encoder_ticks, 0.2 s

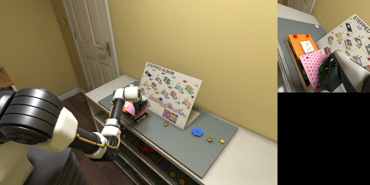R joints 21 10 82 4 -66 9, 561 -317 887, 0 0 -100, 99 -17 0, 20, tips 17 22 107, 17 69 108, 7 45 63, -10 42 56, -22 42 51. Torso joints 440. Base. Camera -234 -462 1558, 82 14 -56, 11 -99 -8
2289,2160,2979,2092,1293,2148,20,17,22,107,17,69,108,7,45,63,-10,42,56,-22,42,51,440,0,0,2048

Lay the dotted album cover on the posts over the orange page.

2369,2087,2868,2007,1325,2162,4,17,27,105,18,63,106,7,45,63,-11,42,56,-21,41,51,440,0,0,2048
